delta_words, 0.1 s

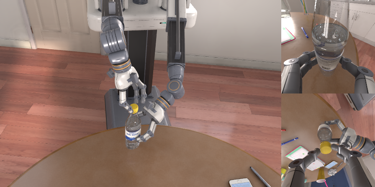R 4 591 626, 29 95 -11, 56 -7 83, 34, tips 0 -29 149, 12 16 148, -12 29 146. L 5 752 628, -67 50 -55, -63 0 78, 48, tips 0 33 145, 12 -33 146, -12 -31 146. Camera 819, 3 65 76, 100 -4 0

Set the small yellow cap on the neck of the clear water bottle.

R left 2 down 3 near 2 tipaway 3 tipleft 7 open 6t500497500i500504500m500504500 L right 0 tipaway 0 close 15t500483495i500513497m500513497
